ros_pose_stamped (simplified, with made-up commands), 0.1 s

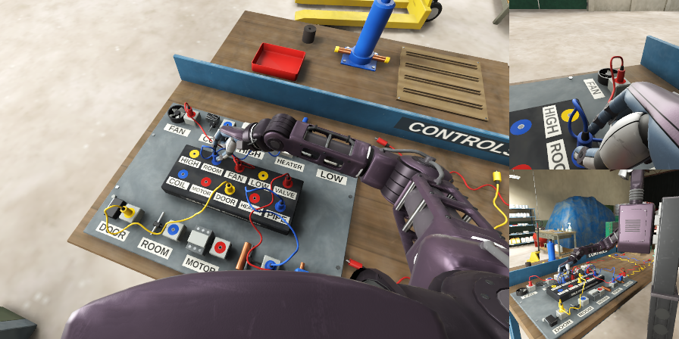R 440 97 84, -29 55 -78, 86 51 4, 8, tips 14 25 104, 13 55 105, 6 38 53, -9 36 47, -18 35 43. Base. Head 0 62. Camera 115 -2 608, 47 0 -88, 0 -100 0
pose: {position: {x: 0.4403, y: 0.0974, z: 0.0842}, orientation: {x: -0.461, y: -0.824, z: -0.180, w: 0.277}}
gripper: {position: 0.0081}
thumb: {thumb_x: 0.0145, thumb_y: 0.0255, thumb_z: 0.1040}
index: {index_x: 0.0129, index_y: 0.0548, index_z: 0.1052}
middle: {middle_x: 0.0056, middle_y: 0.0376, middle_z: 0.0527}
ring: {ring_x: -0.0086, ring_y: 0.0363, ring_z: 0.0468}
little: {little_x: -0.0183, little_y: 0.0352, little_z: 0.0428}
base: {forward: 0.0000, left: 0.0000, turn_left: 0.000}
head: {pan: -0.001, tilt: 1.083}

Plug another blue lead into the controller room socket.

pose: {position: {x: 0.4436, y: 0.0932, z: 0.0930}, orientation: {x: -0.463, y: -0.823, z: -0.163, w: 0.287}}
gripper: {position: 0.0100}
thumb: {thumb_x: 0.0135, thumb_y: 0.0235, thumb_z: 0.1040}
index: {index_x: 0.0125, index_y: 0.0556, index_z: 0.1051}
middle: {middle_x: 0.0055, middle_y: 0.0366, middle_z: 0.0557}
ring: {ring_x: -0.0086, ring_y: 0.0363, ring_z: 0.0478}
little: {little_x: -0.0183, little_y: 0.0342, little_z: 0.0438}
base: {forward: -0.0001, left: 0.0002, turn_left: 0.000}
head: {pan: 0.002, tilt: 1.082}
